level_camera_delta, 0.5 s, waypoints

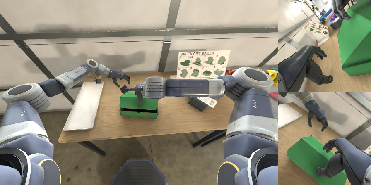R -3 437 337, -14 99 1, -12 -2 99, 60, tips 15 9 124, 23 85 125, 6 84 125, -10 40 66, -22 39 59. L -114 492 511, 29 95 10, -93 30 -19, 62, tips 15 -8 124, 24 -86 125, 6 -86 125, -9 -40 66, -21 -39 59. Base. Head 0 49. Camera 1401, 0 75 66, 100 0 0

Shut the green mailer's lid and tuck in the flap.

R500500500500500500499t500501500i500500500m499500499r500500500l500500499 L582550497508521504499t500501500i500500500m500500500r500500500l501500500 B500500500 E500500
